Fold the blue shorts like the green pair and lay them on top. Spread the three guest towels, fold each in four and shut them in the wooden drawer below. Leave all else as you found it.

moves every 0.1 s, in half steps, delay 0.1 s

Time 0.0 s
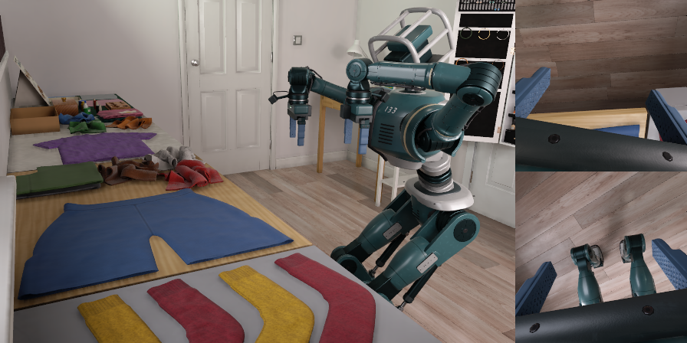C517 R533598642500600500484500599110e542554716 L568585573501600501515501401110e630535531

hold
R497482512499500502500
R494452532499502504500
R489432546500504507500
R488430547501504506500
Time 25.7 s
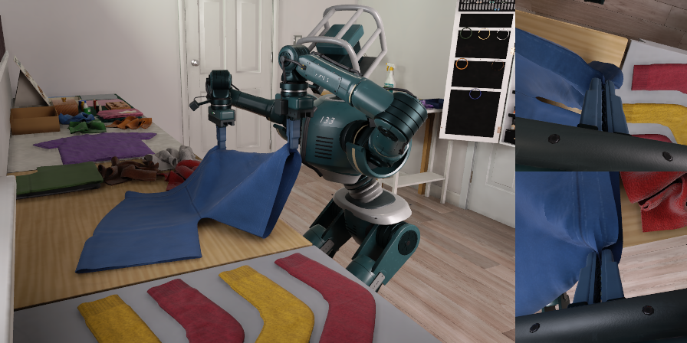C517 R471597617500600501455500589004e463563689 L520574536500600500544500410002e572546488

R511474505 L500454500e511466517
R507486504500500500500 L503472499e505480511
Le502492504
L498500499
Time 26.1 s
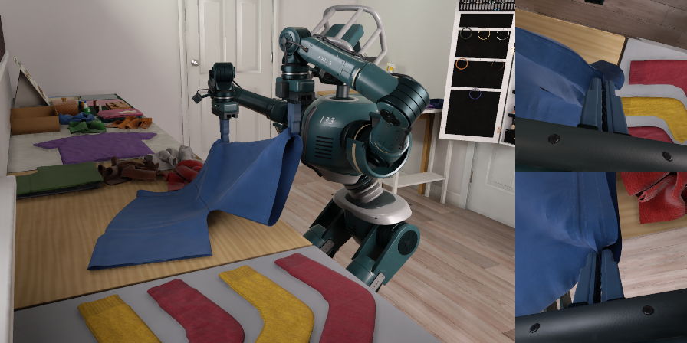C517 R473592618501600500455500589004e464561690 L521565536500600500544500410002e574540492

hold
hold
hold
hold
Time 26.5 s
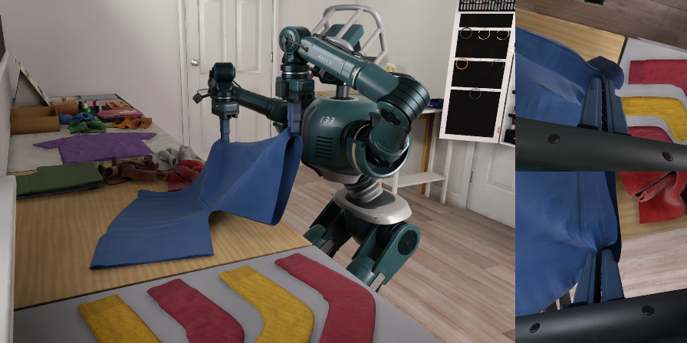C517 R473592618501600500455500589004e464561690 L520565536500600500544500410002e574540492

hold
hold
hold
hold
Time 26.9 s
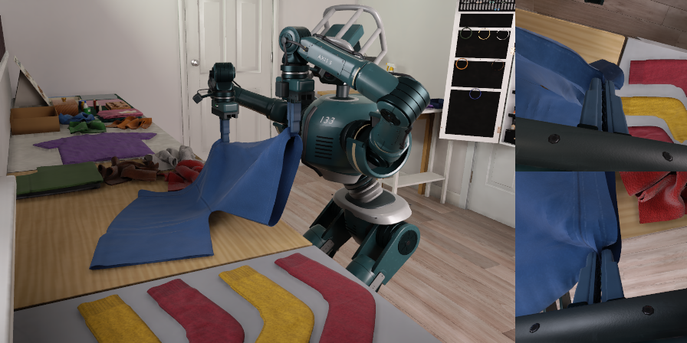C517 R473592618501600500455500589004e464561690 L520565536500600500544500410002e574540492

hold
hold
hold
hold
hold
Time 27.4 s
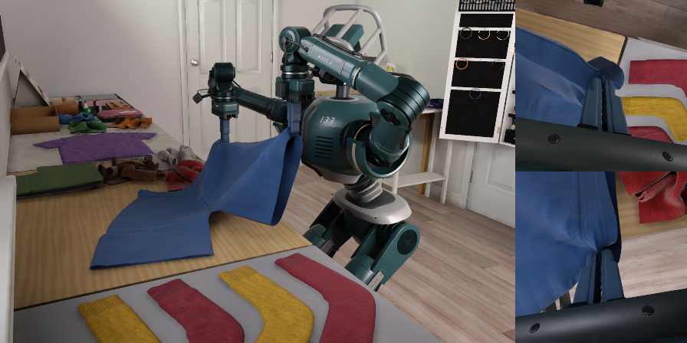C517 R473592618501600500455500589004e464561690 L520565536500600500544500410002e574540492

B504503495
B512509484
B522517470
B530524459
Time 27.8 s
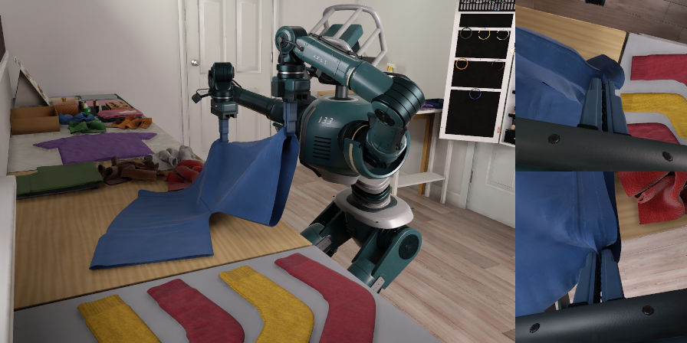C517 R471592618501600500458500591004e465561689 L516564534500600500541500409002e570540489

B534527453
B536528451
B533525454
B527521462
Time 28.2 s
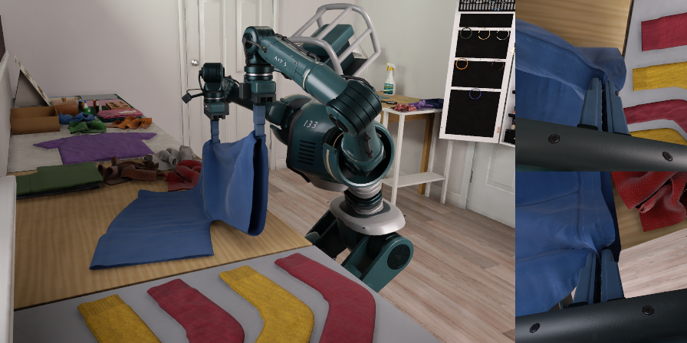C517 R464592614501600500472500596004e468561687 L496565525500600500528500404002e545540474

B518514475
L503498502500500500500 B508506489
hold
hold
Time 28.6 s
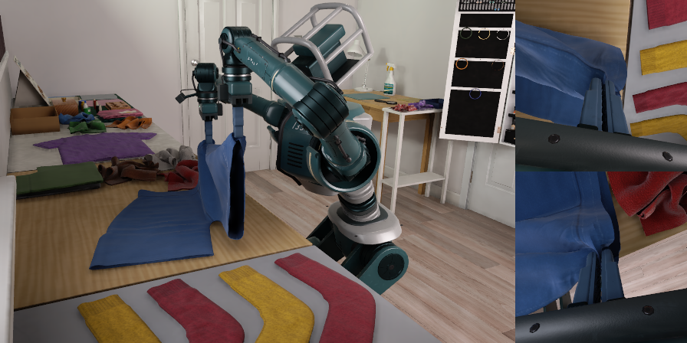C517 R460593613501600500478500598004e469561685 L487565523501600501522500402002e528540467

hold
hold
hold
hold
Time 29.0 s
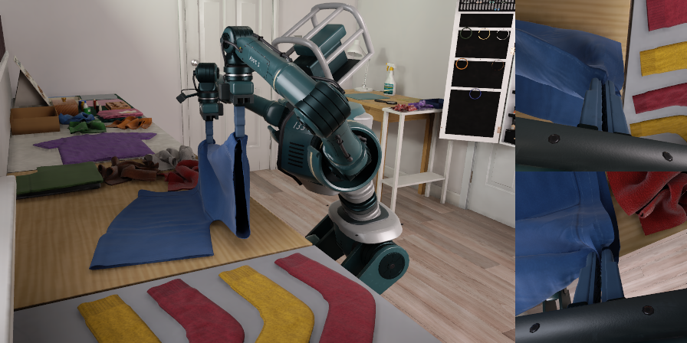C517 R461593614501600500478500597004e469561685 L488565523500600500522500402002e529540467

hold
hold
hold
hold
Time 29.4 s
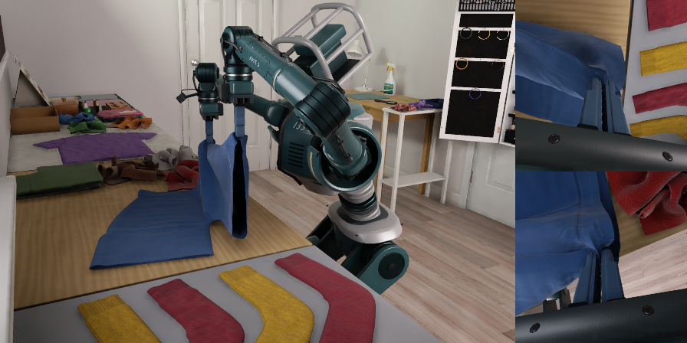C517 R461592614501600500478500597004e469561685 L488565523500600500522500402002e529540467

hold
hold
hold
hold
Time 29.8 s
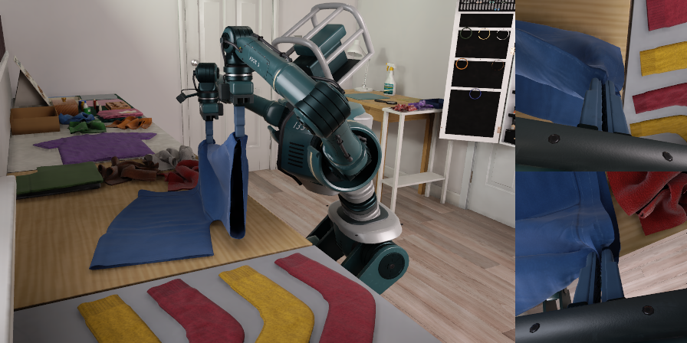C517 R461592614501600500478500597004e469561685 L488565523500600500522500402002e529540467

hold
hold
hold
hold
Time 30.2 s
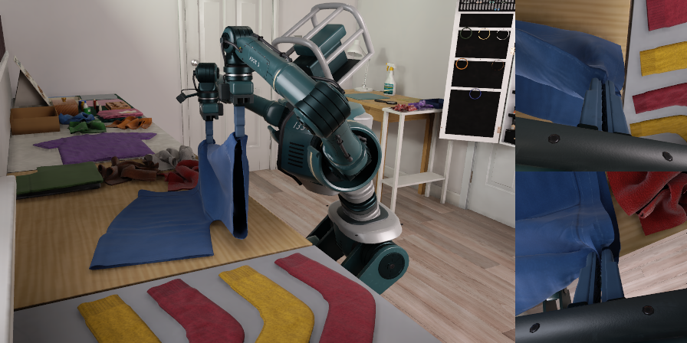C517 R461592614501600500478500597004e469561685 L488565523500600500522500402002e529540467

hold
hold
hold
hold
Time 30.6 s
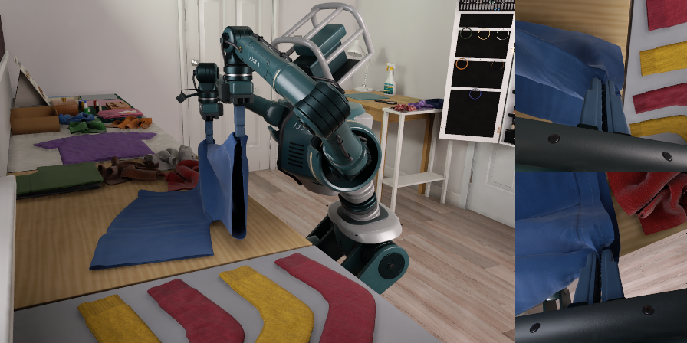C517 R461592614501600500478500597004e469561685 L488565523500600500522500402002e529540467

hold
R484500492501500498500 L478500493e501490506
R469500485501500496500e489490481 L455500485e496488509
R463502483502500494500e492484480 L447502479e486494510
R465500484501498496500e490486479 L448504480500498500500e485494512
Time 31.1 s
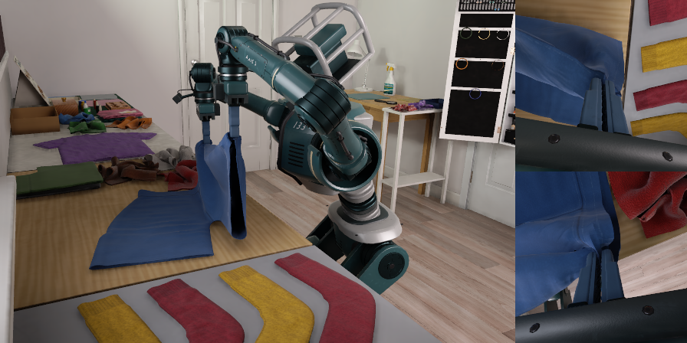C517 R457593612502600500478500597004e468560683 L483565521500600500522500402002e528538468

R467500485501498496500 L450504481e488488514
R467502485501500496500 L449502483e486490515
R468502486502500497500e489490476 L452502483
R470502487502500497500e494482480 L453504484
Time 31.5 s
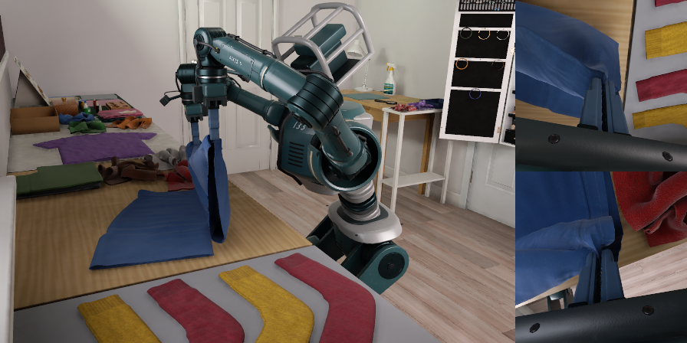C517 R450593609506600501477500597004e465558678 L471565517500600501523500403002e525537471

R472502489e493490481 L457508486499498502500
R472504489499500497500e492496483 L457510486
R472508491 L457516486
R472510491500498500500 L457520486500500500500
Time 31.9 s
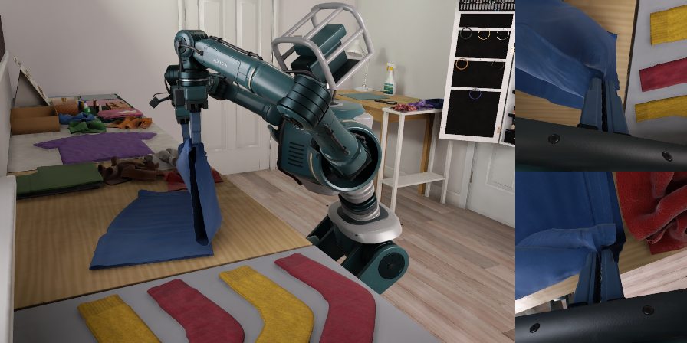C517 R443593606509600502477500597004e464556674 L461567514500600500524500403002e520537473

R474514492 L458524487
R474516492 L458528487
R477518492501500498500 L460532488
R476520493 L460536488
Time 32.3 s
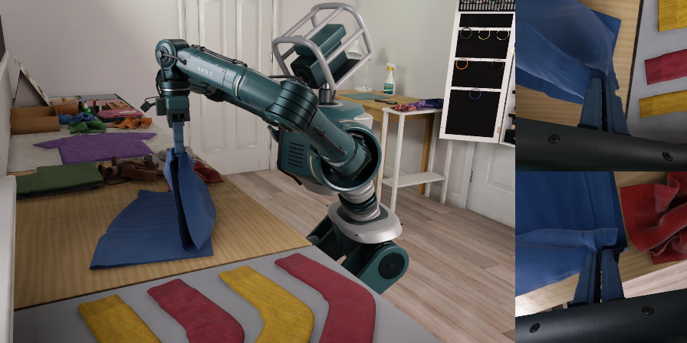C517 R437596604509600502476500597004e462557671 L452572510500600500524500403002e514540475

R476520493 L461538486
R476522493 L461540486500498500500
R476524493500498500500 L463542487e479512510
R478524493 L462542489
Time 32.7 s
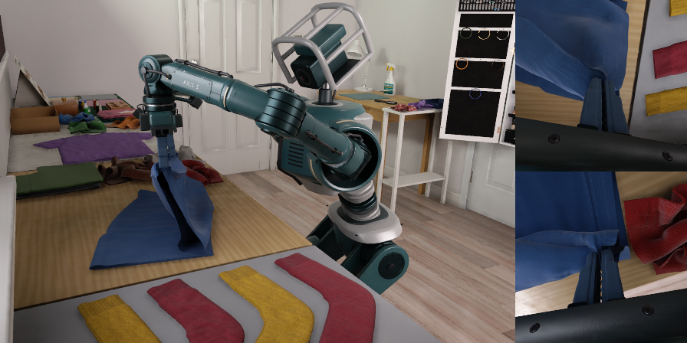C517 R432601602510599503476500597004e460559667 L443581507500600500524500403002e509544476

R478522493501500498500 L463540490
R477522495 L464542489
R477522495 L464540489
R480522494 L465538491
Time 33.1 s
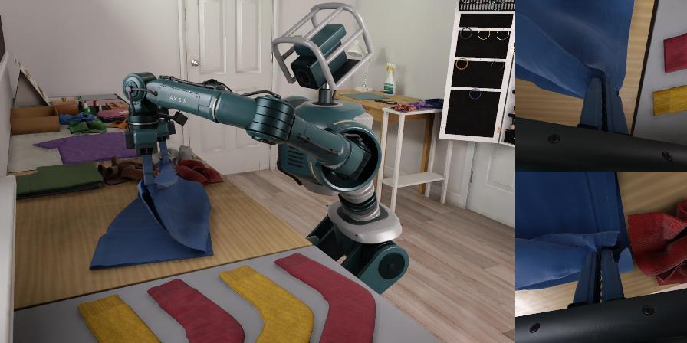C517 R427606601511599503476500597004e458562664 L434590505500600500525500403002e504548479

R478522493499500497500 L464538489
R478522493 L464538489
R480522494 L466538490
R480522494 L468538491500500500500
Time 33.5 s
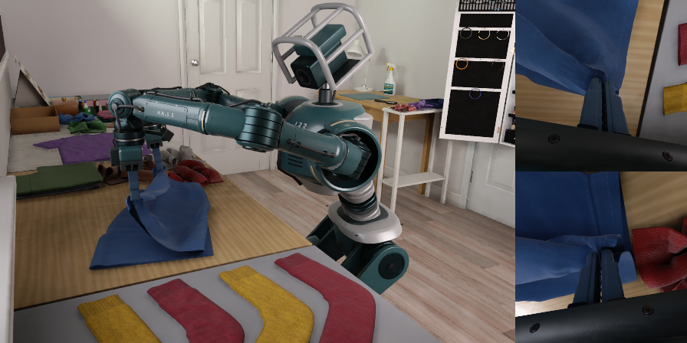C517 R422611599513599503475500597004e456565661 L426599502500600500525500403002e498553482

R479522496501500498500 L466538490
R480524494 L466540490
R480524494501500498500 L468540491
R480524494e494506480 L468542491
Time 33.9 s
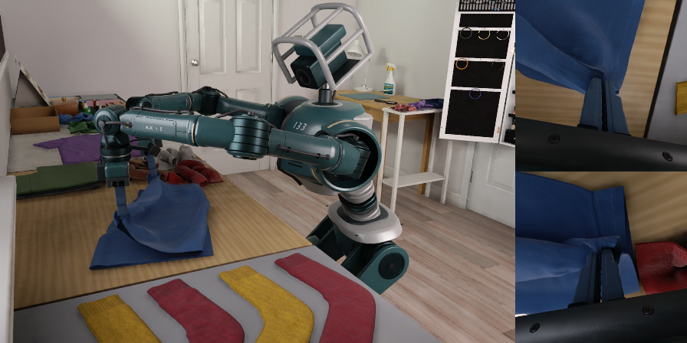C517 R417616598514599504475500597004e454567657 L419607500500600500525500403002e493558486

R482524495501500498500e494506480 L468542491
R482524495e495512482 L469542492
R482526495499500497500e494512480 L469542492
R483526496 L469542492
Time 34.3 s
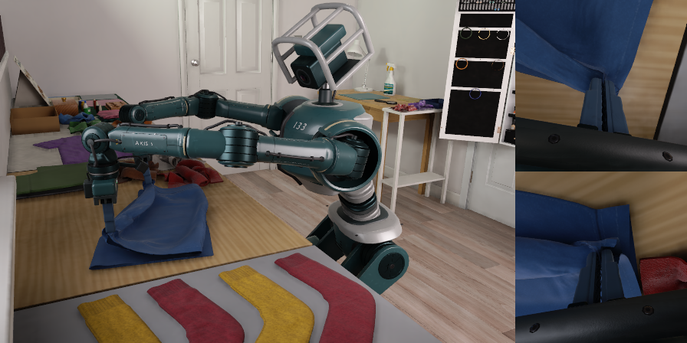C517 R413621596515599504475499597004e453569652 L412617498500600500525500403002e487565492

R486520496 L476534493500500500500
R489516498 L480526494
R492514497 L482522495
R492512497501500498500 L488522497e474540586
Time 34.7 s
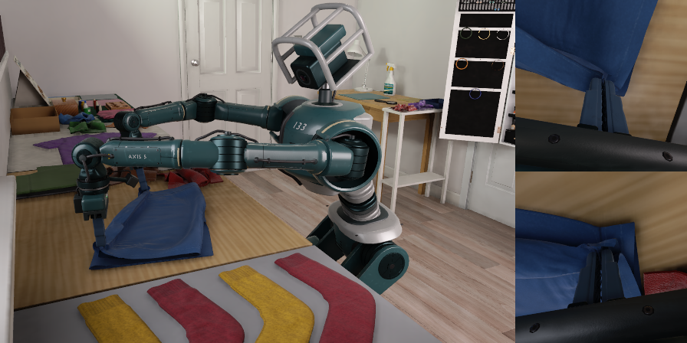C517 R410626596516599504475500597004e453572649 L407624496500600500525500403002e481572503

R494506498 L496512499e484526561
hold
hold
hold
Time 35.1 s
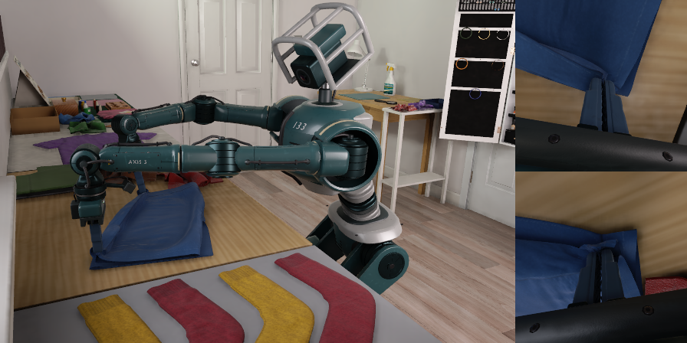C517 R409628595517598504475500597004e452573647 L405627496500600500525500403002e478578515

hold
hold
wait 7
R505508503 L500508500e508490462
R511514505 L504516501500500500510e516482429
